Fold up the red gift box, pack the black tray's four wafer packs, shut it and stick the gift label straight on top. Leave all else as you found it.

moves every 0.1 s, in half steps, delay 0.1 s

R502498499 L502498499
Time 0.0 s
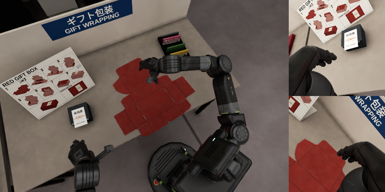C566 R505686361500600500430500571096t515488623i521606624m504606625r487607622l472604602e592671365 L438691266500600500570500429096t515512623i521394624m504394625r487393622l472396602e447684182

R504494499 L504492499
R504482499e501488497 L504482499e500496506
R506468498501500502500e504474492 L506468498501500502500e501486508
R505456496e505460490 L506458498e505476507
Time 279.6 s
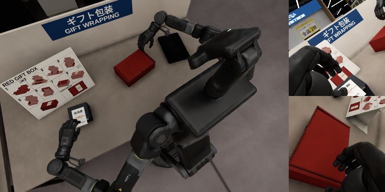C566 R505725440501600501419501442040t515519624i521575626m504573625r488573622l473576609e589676420 L408721296505573568496568427031t515476624i521431625m504429625r487430622l473427609e473690224

R509500514500486500500t500503500i500497500m500499500 L495500474t500500501i501500500m500501500
Rt500498500i501500500m500501500 L501500491502500499500i500497500
Rt500499500 L502498499t499506501
hold
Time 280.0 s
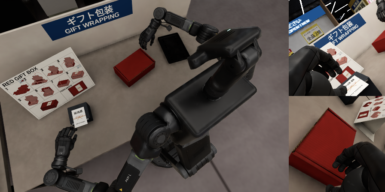C566 R506725442500600501425501434035t515522624i521572625m504572625r488573622l473576609e587675420 L407721291504571570495571429027t515474624i521432625m504431625r487430622l473428609e473690224

L503500501
L501510504504500501500
L501524508508500499500t500497500i500501500m500501500r500502500l500501500
L500544513515500499500r500503500l500503500
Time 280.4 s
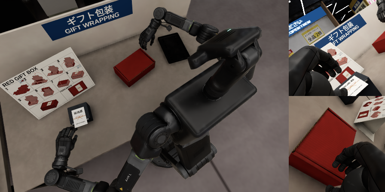C566 R506725442500600501425501434036t515521624i522573625m504573625r488573622l473576609e587675420 L407723292505569572495572431030t515476624i521431625m504431625r487430622l473428609e473691225

L500560517519500500500t501492499i500503500m500502500
L499566522521500499500t500499500i500502500m500502500
L498564524521500499500t500496499i500502500
L499544528515500499500t499502500
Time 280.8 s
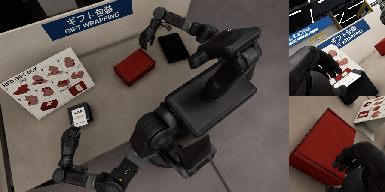C566 R506725442501600501425501434036t515521624i522573625m504573625r488573622l473576609e587675420 L406735296505558581496581442023t515471624i521433625m504433625r487433621l473430609e470699235

L498520530
L498504530500500500500
L498500530e493502509
L498500530i500499500e494502506
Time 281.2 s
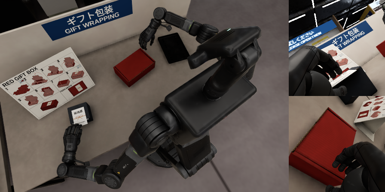C566 R506725442501600501425501434036t515521624i522573625m504573625r488573622l473576609e587675420 L406739302506554584497584446023t515472624i521434625m504433625r487433621l473431609e467703244

L497498527
L500498517
hold
hold
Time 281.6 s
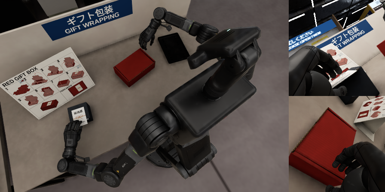C566 R506725442501600501425501434036t515521624i522573625m504573625r488573622l473576609e587675420 L405740307506554584496584446024t515472624i521433625m504433625r487433621l473431609e467704245

L502496499i500501500m500501500r500502500l500502500
Lt500496500i500504500m500505500r500505500l500505500
Li500504500
Lt500496500i500505500m500505500r500505500l500505500
Lt500497500i500505500m500505500r500505500l500505500
Lt500497500i500505500m500505500r500505500l500505500
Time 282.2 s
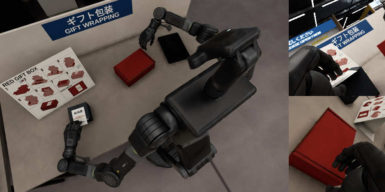C566 R506725442501600501425501434036t515521624i522573625m504573625r488573622l473576609e587675420 L405740307506554584497584446016t515469624i521438625m504439625r487438622l473436609e467704245

Lt500497500i500505500m500505500r500505500l500505500
Lt500497500i500505500m500505500r500505500l500505500
Lt500496500i500505500m500505500r500505500l500505500
Lt500496500i500505500m500505500r500504500l500505500
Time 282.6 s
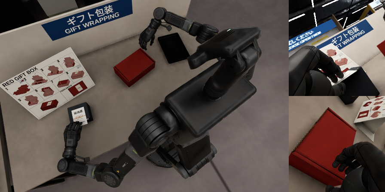C566 R506725442501600501425501434036t515521624i522573625m504573625r488573622l473576609e587675420 L405740307506554584497584446004t515465624i521445626m504446625r487446622l473443609e467704245

Lt500498500i500504500m500501500
Lt500496499i500502499m500502499r500504500l500504500
Lt501490497i500504498m500503498
Lt502486494i499506496m500504497
